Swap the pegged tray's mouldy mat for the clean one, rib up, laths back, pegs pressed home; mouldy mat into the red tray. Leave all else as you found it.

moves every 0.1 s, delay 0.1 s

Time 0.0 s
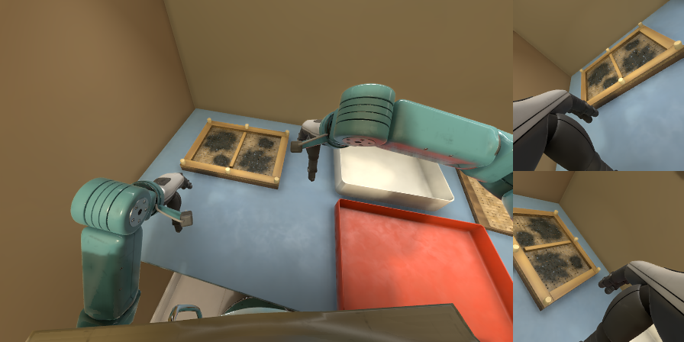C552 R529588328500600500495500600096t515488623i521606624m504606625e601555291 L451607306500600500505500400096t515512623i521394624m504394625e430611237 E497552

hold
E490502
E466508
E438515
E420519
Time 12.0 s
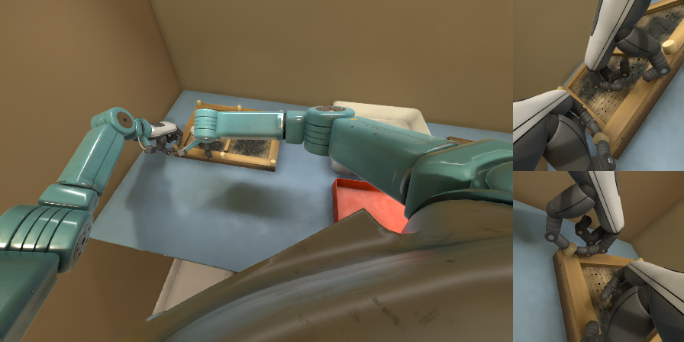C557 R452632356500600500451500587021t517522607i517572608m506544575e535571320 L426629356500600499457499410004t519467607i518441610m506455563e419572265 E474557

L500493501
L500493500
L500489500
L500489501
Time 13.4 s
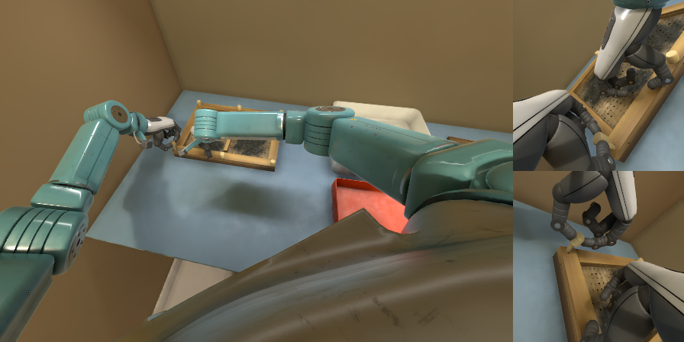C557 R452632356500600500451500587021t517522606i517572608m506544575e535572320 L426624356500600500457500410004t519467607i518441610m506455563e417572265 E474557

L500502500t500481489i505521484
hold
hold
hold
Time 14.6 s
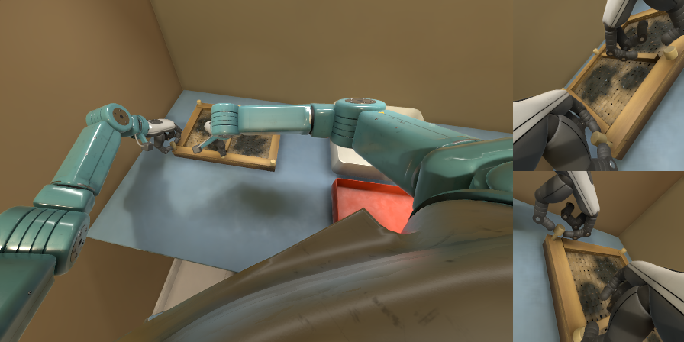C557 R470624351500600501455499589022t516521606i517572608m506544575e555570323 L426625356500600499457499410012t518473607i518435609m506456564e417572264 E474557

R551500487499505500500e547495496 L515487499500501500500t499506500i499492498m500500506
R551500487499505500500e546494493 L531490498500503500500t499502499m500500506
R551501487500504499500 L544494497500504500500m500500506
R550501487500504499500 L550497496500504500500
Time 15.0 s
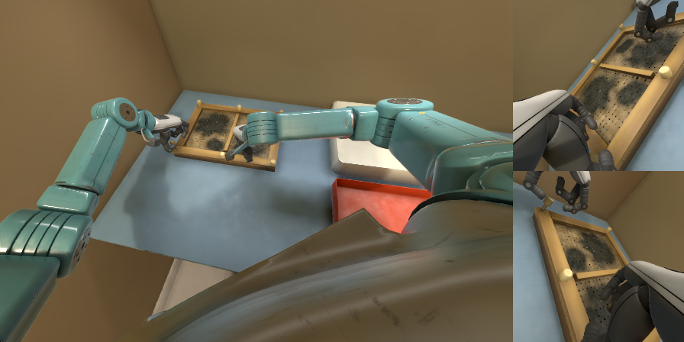C557 R495624345500600501462499592022t516521606i517572608m506544575e575567320 L440621355500600499453499412021t517478606i517428608m506456573e420575264 E474557

R545501488499504500500 L553500495500504500500e511504501
R539500489499504500500 L553500495500504500500e506497504
R529500492 L553500495500505499500e506492507
R518500496 L553500496500505499500e509489510
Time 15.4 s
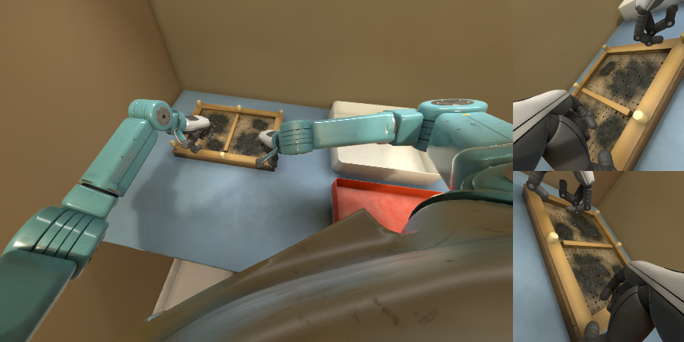C557 R509624341500600501466499594022t516521606i517572608m506544575e590563315 L460621353500600500448500414021t517478606i517428608m506456574e424574266 E474557

R508500499 L553500496500505500500e512486512
L551502495500504500500e515485512
L543510496500503499500e517488510
R499501499500501500500 L532518497500503499500e519493507
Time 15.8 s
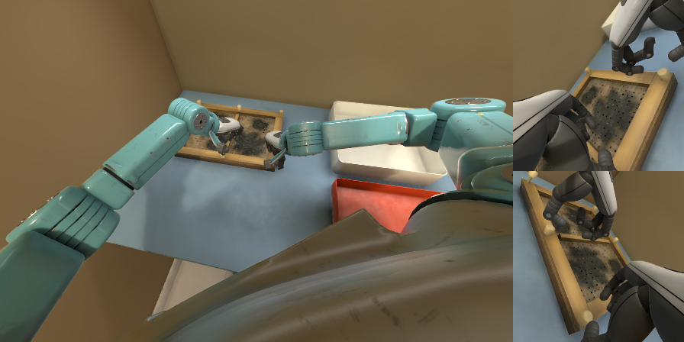C557 R511624340500600500466500594022t516521606i517572608m506544575e592562314 L481623351500600500443500418021t517478606i517427608m506456574e430569271 E474557

L517519499e514498504
R500500500 L506515499e507500501
L500509500e502501500
L500503500
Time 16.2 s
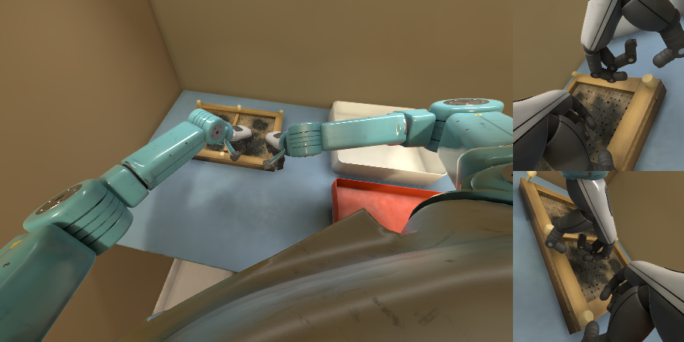C557 R511624340500600500467500594022t516521606i517572608m506544575e592562314 L486629351500600500442500418021t517478606i517427608m506456574e434568271 E474557

hold
hold
R500504500t500502500i500497500 L501504499
R500508499t501504500i501495500 L501508498
R501512499t501504500 L500510498e500500500
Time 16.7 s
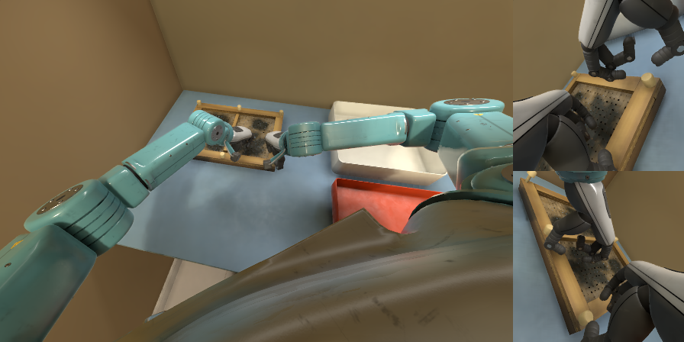C557 R511625340500600500467500594020t516522606i517571608m506544575e592563314 L486630350500600500442500419021t517478606i517427608m506456574e435569271 E474557

R501514499t501503500i501495500 L499509498e499498501
R500513500t500502500i500495500 L498507499
R500510500t500502500i500495500
Rt500503500i500495500 Lt500501502
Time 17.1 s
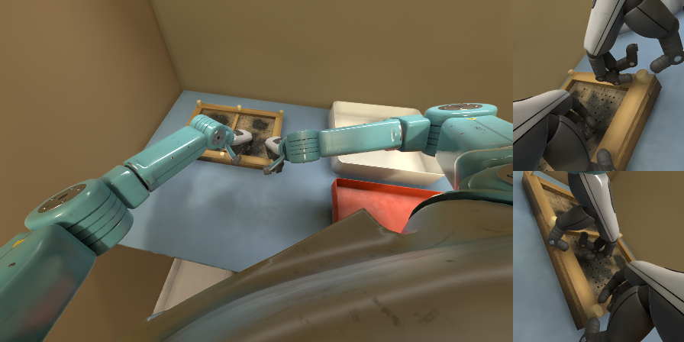C557 R511630340500600500466500594013t517526606i518564608m506543575e591565313 L486632350500600500442500419021t516478605i517427608m506456574e434568272 E474557

R500502501t501503500i501495500
Rt501504500i501495500 Lt500501503
Rt500504500i500501500
Rt500504500i500501500
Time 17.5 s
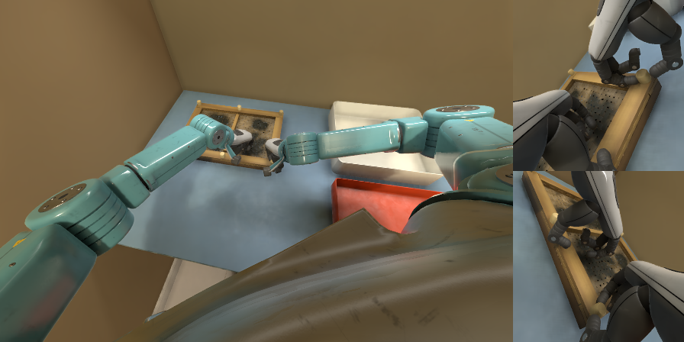C557 R511631340500600501467500594006t518530606i518560608m506543574e591566313 L486632350500600500442500419021t517478605i517427608m506456574e435568272 E474557

Rt500501500i500499500 Lt500502503
Rt500505497i501491496m500500498
Rt502512493i503484491m500500497 Lt500502503
Rt502518489i504481487m500500497
Ri504482488m500500497 Lt500502503
Rt502520489i504480487m500500497
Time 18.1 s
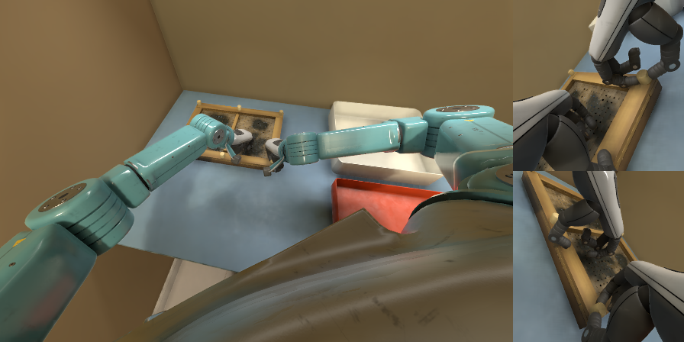C557 R511631340500600500467500594004t518533606i518559608m506544571e591566313 L486632350500600500442500419021t516478606i517427608m506456574e435568272 E474557

R499497501m500500497 Lt501502503
R499495501m500500497
R499494501
R499493501m500500497
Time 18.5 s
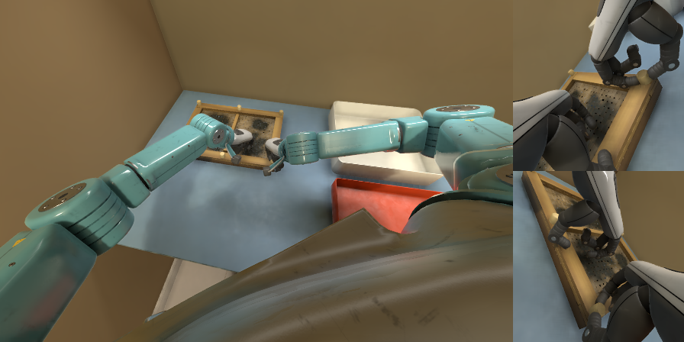C557 R511631340500600500467500594003t517533607i519559609m506544568e591565313 L486632350500600500442500419021t517478606i517427608m506456574e435567272 E474557

R499493501 Lt500501503
R499495500t503520487m500500497
R499497500
R499497500
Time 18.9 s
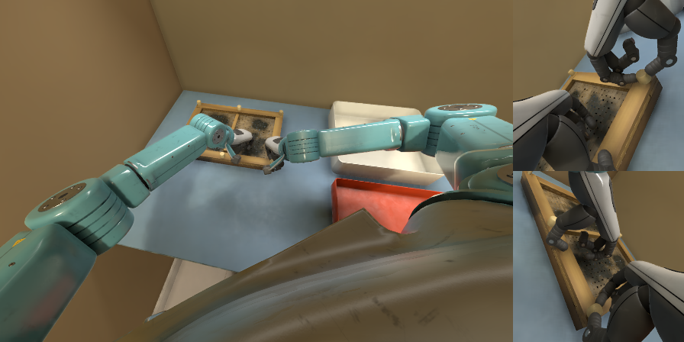C557 R511629340500600501467500594003t517533607i519559609m506544564e591565313 L486632350500600500442500419021t516478606i517427608m506456574e435568272 E474557

Rm500501499
R499496500
R499495500 Lt501501503
hold
R499494501
R499496500
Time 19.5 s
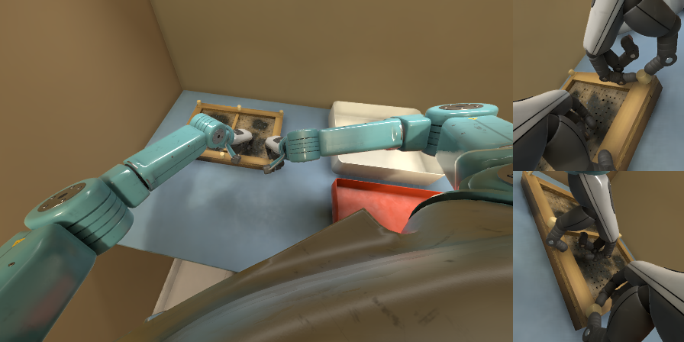C557 R511628340500600500467500594004t517533607i519559609m506545563e592564313 L486632350500600500442500419021t517478607i517427607m506456574e434568272 E474557

R499495500
R499494500
R499493500
R500495500
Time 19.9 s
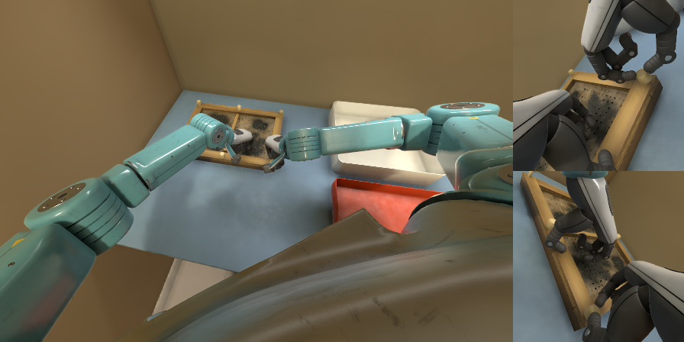C557 R511627340500600500467500594003t518533608i519558609m506545563e592564313 L486632350500600500442500419021t517478607i517427608m506456574e434567272 E474557

hold
hold
R499493501
R499491501 Lt501501502
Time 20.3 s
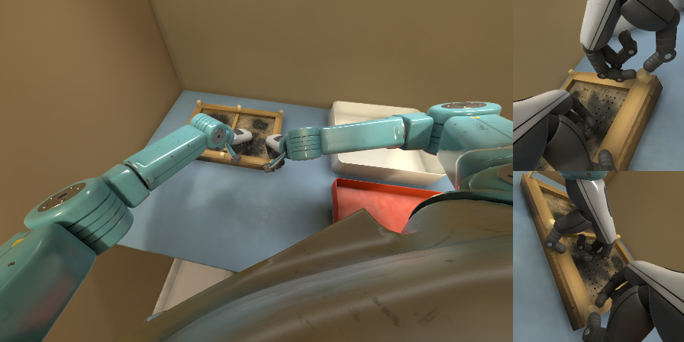C557 R511627340500600500467500594003t518533608i519558609m506545563e592564313 L486632350500600500442500419021t517478607i517427607m506456574e434567272 E474557

R498491500t503523485i504478485
R499494499
R500498499
R501499499
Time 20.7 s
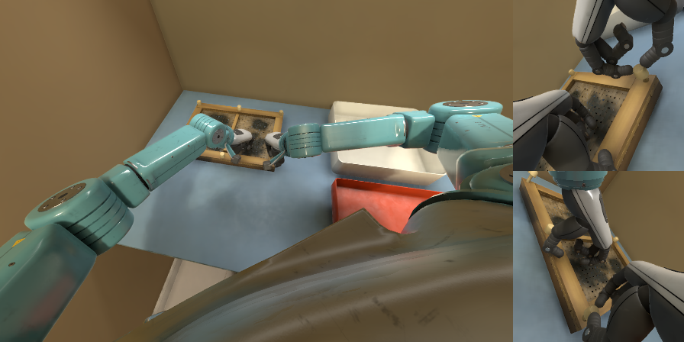C557 R511624340500600501467499594003t518533608i518558610m506545563e592563314 L486632350500600500442500419021t517478606i517427608m506456574e435568272 E474557

R502499500
hold
hold
R500500501
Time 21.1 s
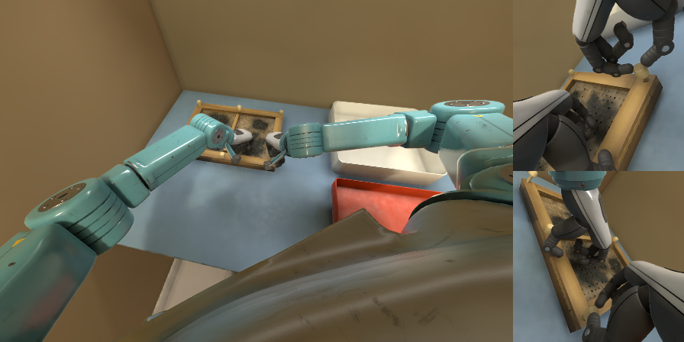C557 R511624340500600501466499594004t518532609i518557610m506545563e593563313 L486632350500600500442500419021t517478606i517427608m506456574e435568272 E474557

hold
hold
R500497500
R500495500
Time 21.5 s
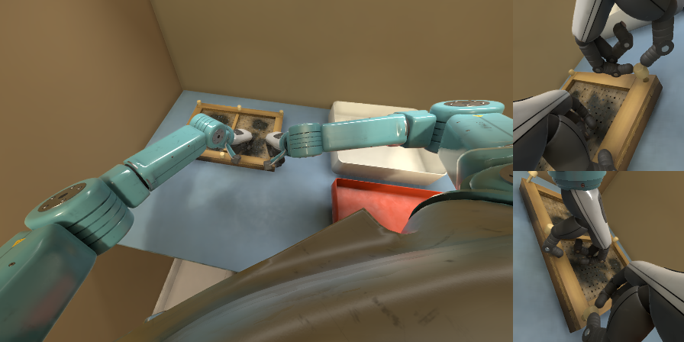C557 R511624340500600500467500594004t518532609i518557610m506545563e592563314 L486632350500600500442500419021t517478606i517427608m506456574e435568272 E474557

R500496500 Lt500501502
hold
hold
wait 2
R500501501 Lt501501501
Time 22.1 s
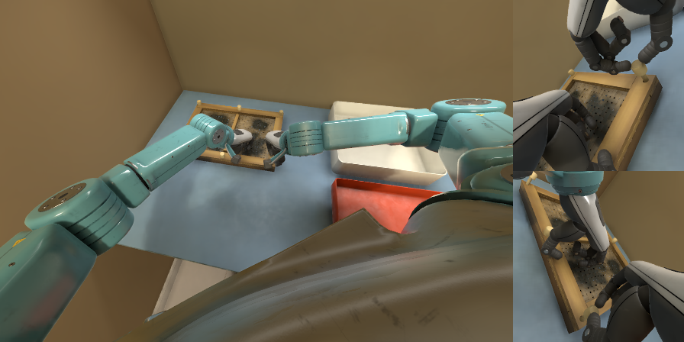C557 R511623340500600500467500594004t518532609i518557610m506545563e592563314 L486632350500600500442500419021t516478606i517427608m506456574e435568272 E474557

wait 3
R500500501t501513493i502488493 L499501499
Rt500501500i500499500 L497494499
Rt500499500i500501500 L488485499501502500500
Rt500498500i500502500 L477479498501503500500
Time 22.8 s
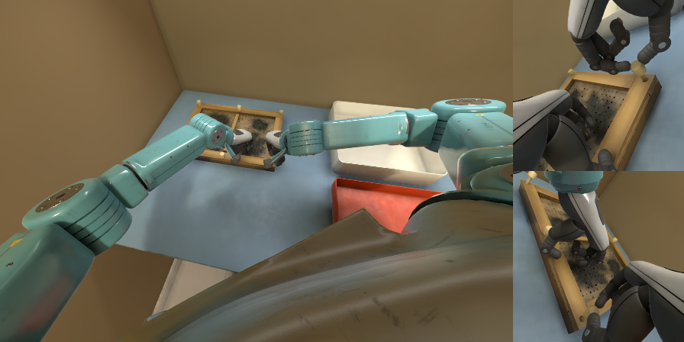C557 R511623340500600500467500594004t518532609i518557610m506545563e592562313 L485630349500600500442500419022t517479607i517427607m506456574e431567271 E474557

Rt500497500i500503500 L467484496500505500500t500500499e468491496
R500499500t500495499i499507499m500499504 L464492496500506499500e469493494
R500495500t499491499i499511499m500499507 L471497497
R499490501t499491498i499511498m500499507 L482498498499502500500
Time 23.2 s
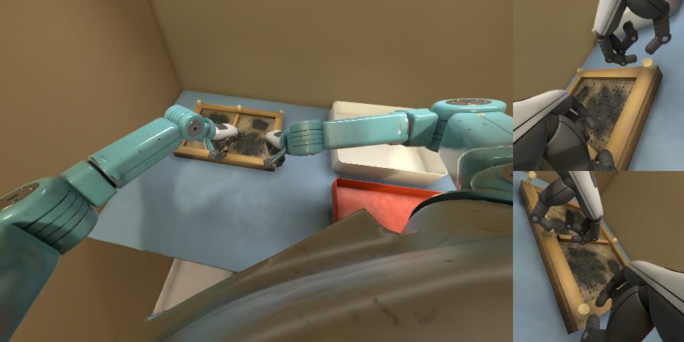C557 R511622340500600500467500594010t518528608i518563609m506544565e593562314 L472625348500600501436501423022t517479606i517428607m506456574e419564269 E474557

R490488505500501500500t499495499m500500506 L492498499
R480489511500503500500m500500504e478501513 L497500500500501500500
R469496517500505500500m500500503
R464506519500506500500
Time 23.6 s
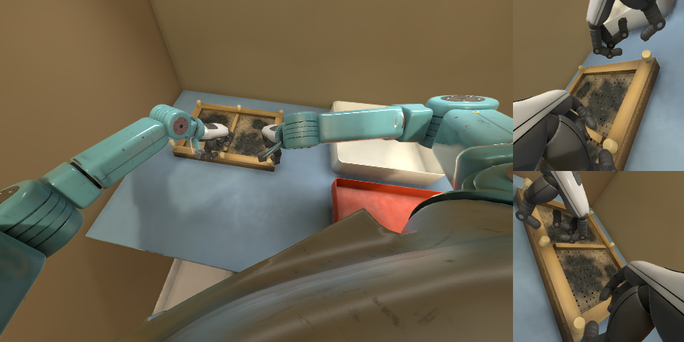C557 R505618343500600500469500595021t517521607i517572608m506543573e584563318 L468624348500600500435500424022t517479606i517427607m506456574e417564269 E474557

R471518514500504500500
R483525508500502500500
R493523503500501500500
R498515501
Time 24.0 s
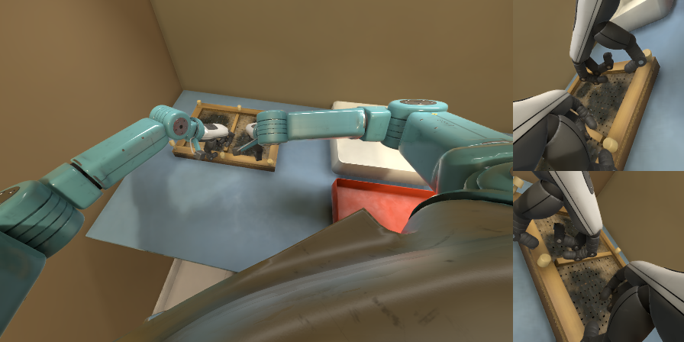C557 R495626349501600500475500597021t516521607i517572607m506543574e574569320 L468624348500600500435500424022t517479606i517427607m506456574e417564269 E474557

R500508500
hold
hold
hold
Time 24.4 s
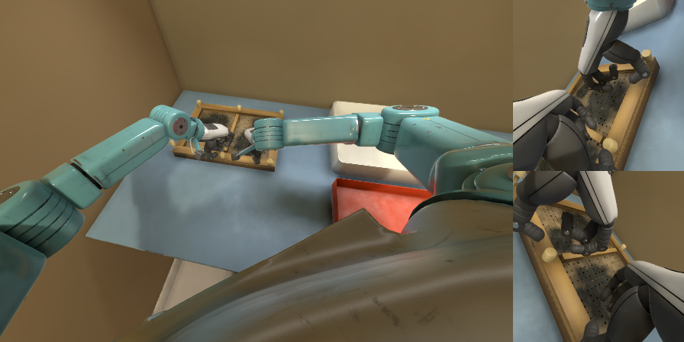C557 R495629349500600500475500597021t516521607i517572607m506543574e574570319 L468624348500600500435500424022t517479606i517427608m506456574e417564269 E474557

R500500500
hold
R500499500
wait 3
R500503500 L500503500t500495500i501505500
R500506501 L500507501
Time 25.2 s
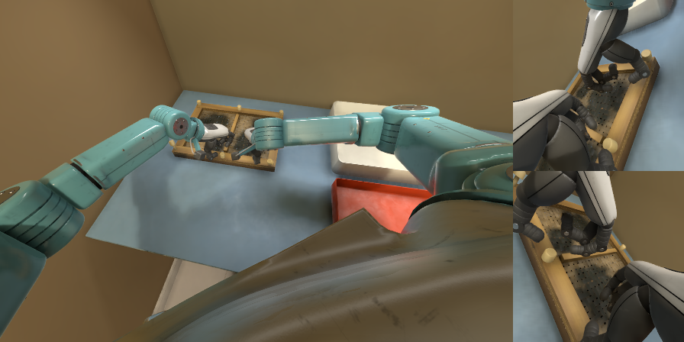C557 R495628349500600500475500597021t516521607i517572607m506543574e574570319 L468624348500600500435500424022t517479606i517428607m506456574e418564269 E474557

R500509500 L500512501i501505500
R500510500 L500514501t500498500i500505500
R500510499 L500513500i500505500
R501508499 L500509500t500498500i500505500
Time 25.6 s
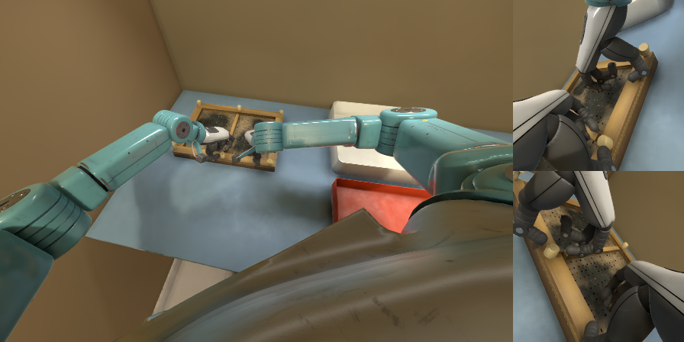C557 R495632349500600500475500597021t516522606i517572607m506543574e574572319 L468630348500600500435500424012t517473606i518435608m506456574e420567269 E474557

L500505500t500497500i500505500
Lt500496500i500505500
Rt501499502 Lt500496500i500505500
Lt500496500i500500499
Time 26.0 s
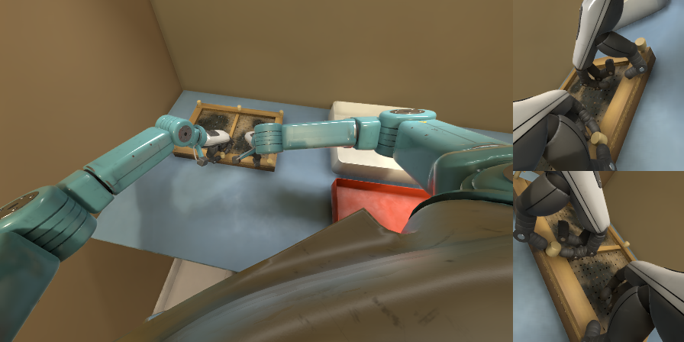C557 R495632349500600500475500597020t516522605i517572607m506543574e574572319 L468631348500600500435500424007t517470606i518440608m506456574e420567269 E474557

Lt500498500i500499500
Lt501495497i502508496m500500499
Rt502499503 L500501501t502488493i503515492m500500497
Lt502482490i504520488
Lt502482490m500500497
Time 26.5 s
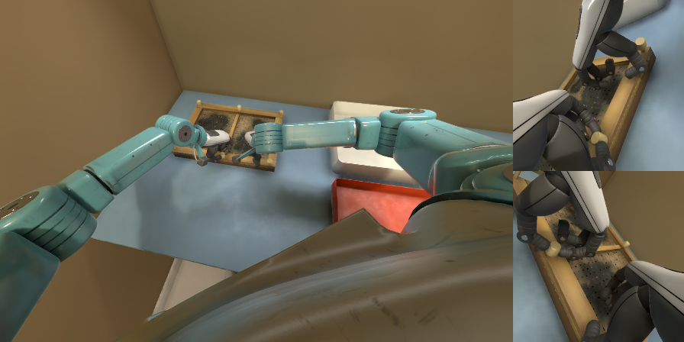C557 R495632349500600500475501597020t516522606i517572607m506543574e574572319 L468631348500600500435500424004t518468606i519441608m506456572e421568269 E474557

Lt503481489i504520488m500500497
Li504520487m500500497
Rt502499503 L500499501t503480488m500500497
L500496502
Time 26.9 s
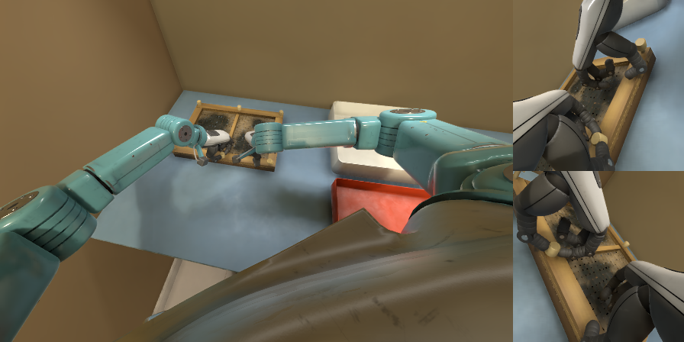C557 R495632349500600500475501597021t516522606i517572607m506543574e574572319 L468631348500600500435500424004t517468607i518441608m506456568e420567269 E474557

L501495502m500500497
L501494502
L500493501500500500500m500500497
L500493501
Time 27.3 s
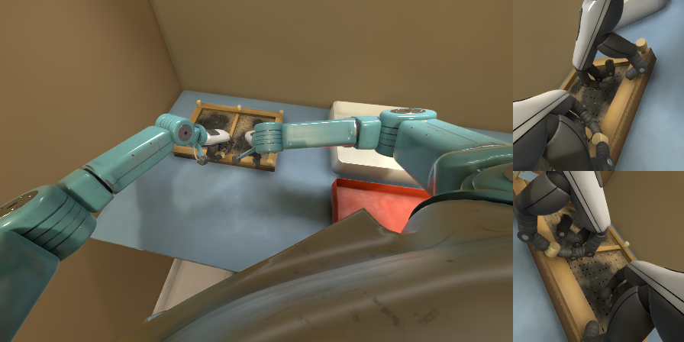C557 R495632349500600499475501597021t517521606i517572607m506543574e574572319 L468630348500600500435500424004t518468607i519442609m506456565e420567269 E474557

hold
L502498500m500499499
L502498500
L502497500
hold
L502496500
L502495500
